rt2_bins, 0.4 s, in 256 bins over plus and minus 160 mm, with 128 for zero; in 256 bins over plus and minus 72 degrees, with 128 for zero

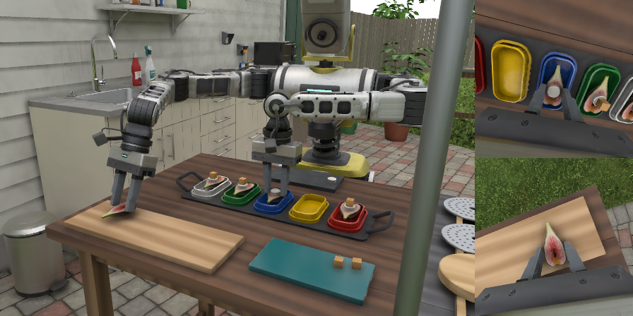R 642 -308 43, 36 -7 -93, -20 -98 0, 40. L 422 -23 43, 0 0 -100, -7 -100 0, 32. Base. Camera 1248 250 407, -86 -39 -31, -41 91 0

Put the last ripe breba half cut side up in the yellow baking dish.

0 125 132 143 128 128 128 166 131 130 142 128 128 128 181 128 128 128
